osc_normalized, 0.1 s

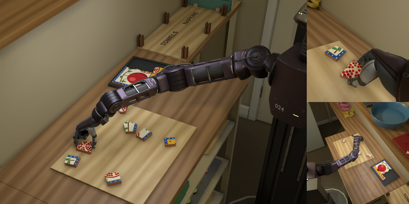R 588 -530 26, 24 17 -95, 57 -82 0, 34, tips 13 7 105, 13 70 106, 5 37 62, -9 34 55, -18 33 50. Base. Camera 1278 488 1138, -57 -55 -60, -70 72 1

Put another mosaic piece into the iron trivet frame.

[0.000, 0.000, 0.000, 0.000, 0.000, 0.000, 0.57, -0.003, 0.009, 0.000, -0.001, -0.010, 0.000, 0.000, 0.000, 0.000, 0.000, 0.000, 0.000, 0.000, 0.000, 0.000, 0.000, 0.000, 0.000]
